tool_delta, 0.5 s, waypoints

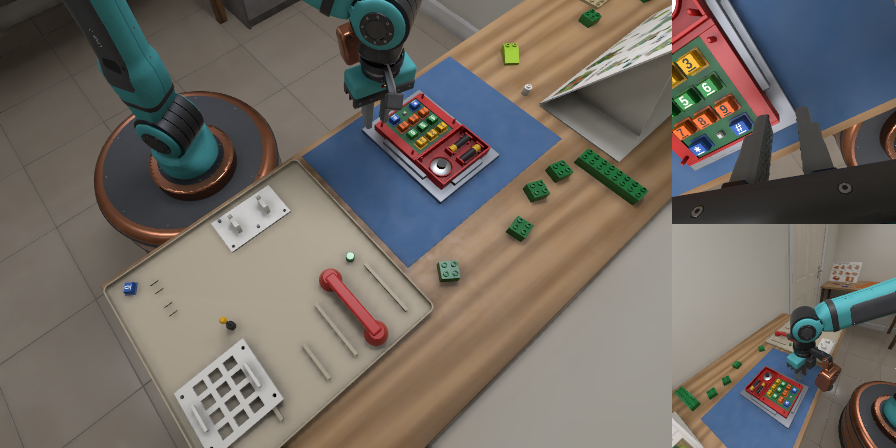R 58 574 489, 0 100 0, -92 0 -39, 23. Camera 646, -3 91 42, 100 3 0

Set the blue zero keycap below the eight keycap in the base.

R531643498500500604504
